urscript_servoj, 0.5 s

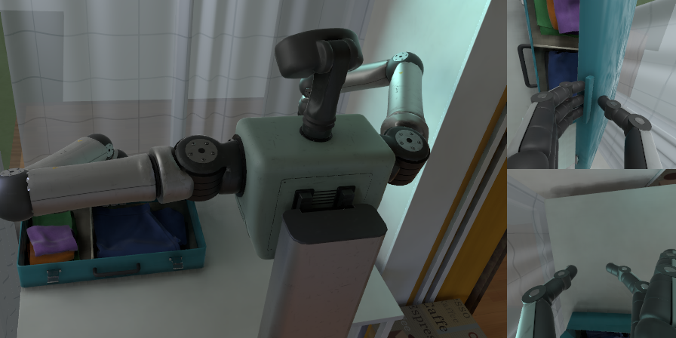R joints 105 31 -127 96 -67 1 -28, 565 -258 279, 8 -18 -98, -100 -1 -8, 43, tips 0 -31 145, 23 100 131, 0 30 147, -23 101 130. L joints 104 98 -123 136 -45 -33 -66, 439 395 310, 56 0 -83, 83 1 56, 19, tips 0 19 145, 23 -18 147, 0 -18 147, -23 -17 146. Torso joints 919. Base. Camera -788 444 1320, 75 -29 -59, -26 -96 13
servoj([1.8332, 0.5463, -2.2100, 1.6720, -1.1734, 0.0136, -0.4873]) # right
rq_move(167) # right
set_thumb([0.000, -0.031, 0.145]) # right
set_index([0.023, 0.100, 0.131]) # right
set_middle([0.000, 0.030, 0.147]) # right
set_ring([-0.023, 0.101, 0.130]) # right
servoj([1.8207, 1.7157, -2.1497, 2.3710, -0.7929, -0.5701, -1.1591]) # left
rq_move(216) # left
set_thumb([0.000, 0.019, 0.145]) # left
set_index([0.023, -0.018, 0.147]) # left
set_middle([0.000, -0.018, 0.147]) # left
set_ring([-0.023, -0.017, 0.146]) # left
set_torso([0.919])
set_base([0.000, 0.000, 0.0000])

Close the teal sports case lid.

servoj([1.8313, 0.5455, -2.2106, 1.6698, -1.1720, 0.0130, -0.4881]) # right
rq_move(166) # right
set_thumb([0.000, -0.032, 0.145]) # right
set_index([0.023, 0.103, 0.129]) # right
set_ring([-0.023, 0.102, 0.130]) # right
servoj([1.5736, 1.7657, -2.1787, 2.3744, -0.3949, -0.6433, -1.4348]) # left
rq_move(213) # left
set_thumb([0.000, 0.020, 0.145]) # left
set_torso([0.920])
set_base([0.000, 0.000, 0.0003])
